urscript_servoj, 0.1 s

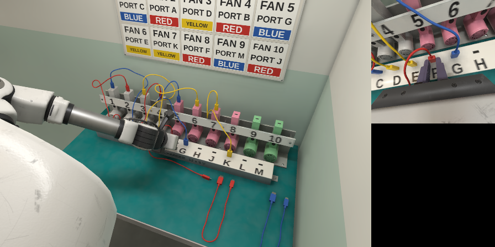R joints -65 103 116 128 149 52 86, 758 55 57, 71 3 -71, 3 -100 -1, 16. Torso joints 643. Base. Camera 185 -260 691, 69 31 -65, 40 -92 -1
servoj([-1.1357, 1.8002, 2.0298, 2.2339, 2.6047, 0.9073, 1.5000])
rq_move(219)
set_torso([0.643])
set_base([0.000, 0.000, 0.0000])

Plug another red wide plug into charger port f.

servoj([-1.1330, 1.8082, 2.0288, 2.2373, 2.5919, 0.9103, 1.5036])
rq_move(186)
